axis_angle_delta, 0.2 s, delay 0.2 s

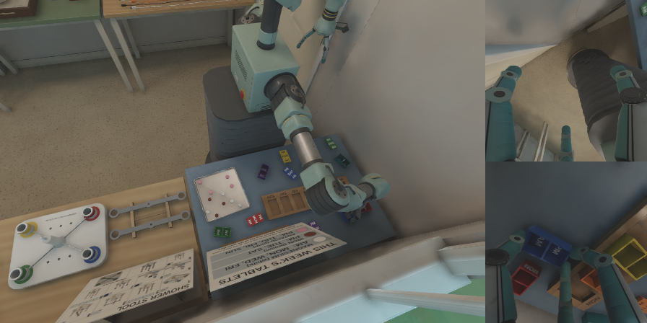R 254 -575 25, 0 0 -100, -14 99 0, 54, tips 0 -75 147, 13 7 147, -15 7 146. L 354 119 295, 0 0 -100, 0 -100 0, 142, tips 0 82 147, 71 -41 147, -71 -41 147. Base. Camera -325 -693 959, 20 43 -88, 95 -30 7

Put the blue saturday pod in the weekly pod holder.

right position: -0.2 0.0 2.3; rotation: 0.02 0.03 1.00 2.0; gripper: 3.9; thumb: 0.0 2.1 0.4; index: 0.0 -1.3 -0.4; middle: 0.1 -1.2 -0.4
left position: 0.0 0.0 0.0
base: 0.0 0.0 0.0
